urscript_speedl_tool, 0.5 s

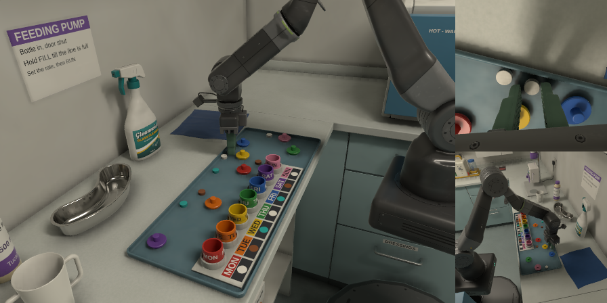R -10 471 857, 0 100 0, 10 0 100, 22. Camera 1371, -2 49 87, 100 5 0

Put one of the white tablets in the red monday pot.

speedl(in_tool([0.001, 0.001, -0.001, 0.00, 0.00, 0.00]), a=5)
rq_move(212)
